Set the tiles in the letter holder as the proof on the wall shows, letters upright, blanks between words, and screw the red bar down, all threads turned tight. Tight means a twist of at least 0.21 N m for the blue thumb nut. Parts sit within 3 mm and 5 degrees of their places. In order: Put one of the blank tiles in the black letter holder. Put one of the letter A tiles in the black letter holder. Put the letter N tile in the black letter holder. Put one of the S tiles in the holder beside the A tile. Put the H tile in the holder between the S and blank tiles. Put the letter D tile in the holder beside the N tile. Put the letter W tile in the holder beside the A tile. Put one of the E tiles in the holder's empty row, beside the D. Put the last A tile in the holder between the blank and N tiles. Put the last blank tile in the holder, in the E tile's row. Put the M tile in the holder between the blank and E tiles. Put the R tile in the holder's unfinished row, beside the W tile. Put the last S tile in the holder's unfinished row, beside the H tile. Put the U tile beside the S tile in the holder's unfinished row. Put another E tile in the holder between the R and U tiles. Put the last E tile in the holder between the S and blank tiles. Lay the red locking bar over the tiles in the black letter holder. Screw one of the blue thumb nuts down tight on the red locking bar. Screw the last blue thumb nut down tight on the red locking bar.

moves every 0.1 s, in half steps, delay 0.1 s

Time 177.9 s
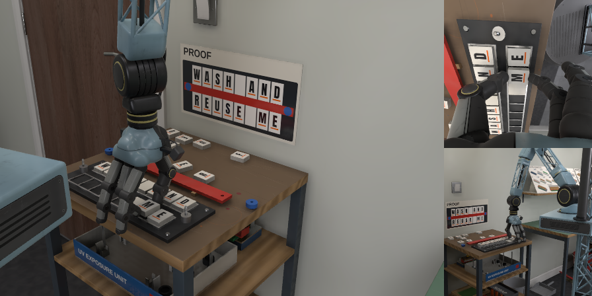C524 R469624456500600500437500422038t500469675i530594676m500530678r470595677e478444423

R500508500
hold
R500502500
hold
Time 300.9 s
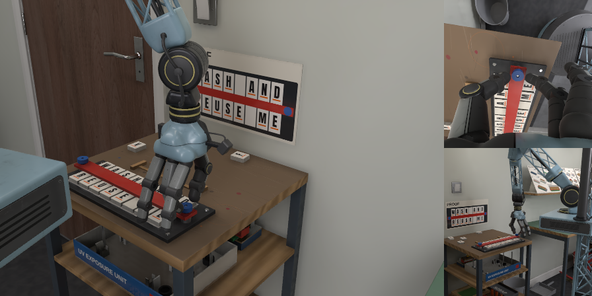C524 R491615450500600500446500416036t500469675i530605671m500529677r470606671e432445445

R479438515i500514491r500515489
R469428524500500500500i500511492r500506495e436458455
R463422528i500507495e431456446
R461418532i500506495r500505496
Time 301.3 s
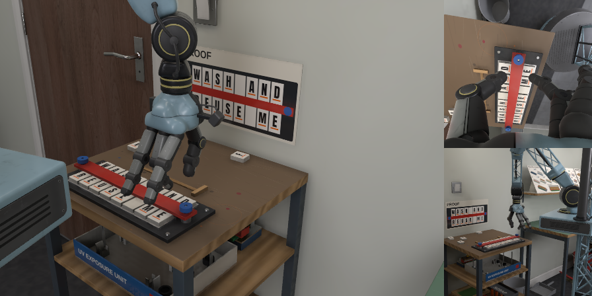C524 R485600454500600500446500416045t500465676i530620660m500533678r470616665e420436436

R459416533
R459418531r500505496
R472438521r500505496
R487462512r500505496
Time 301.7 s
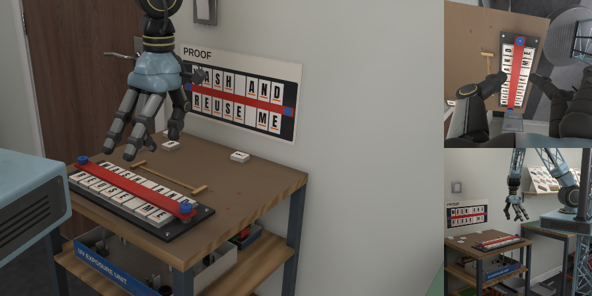C524 R477584460501600500446501416045t500465676i530624657m500533678r470620661e407429424

R496484505r500505496
R499494502
hold
hold
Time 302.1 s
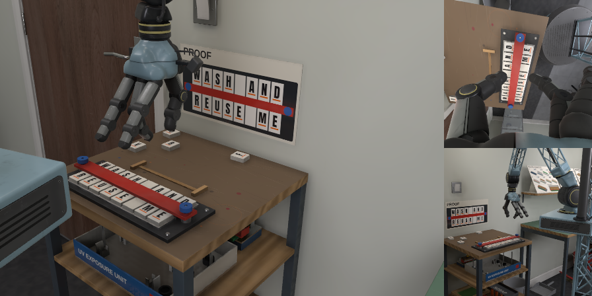C524 R476581461500600500446500416045t500465676i530624657m500533678r470623658e406428422

R503500497500496500500t500502500m500499500
R509502493500492500500t500501500
R519520486500482500500t500507499i500498502m500490498r500500499
R525542480500474500500t500501500i500501500m500499500r500502498
